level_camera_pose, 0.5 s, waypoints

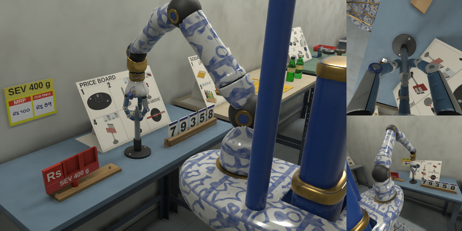R -128 505 1248, -1 100 0, -77 -1 64, 16, tips 0 -15 146, 15 8 146, -13 9 147. Base. Camera 664, 1 37 93, 100 -2 0
R468626562499600500423499564016t500500500i500500500m500500500 B500500500

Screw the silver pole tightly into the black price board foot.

R468626562499600500518500598001t500519490i476489485m522483484
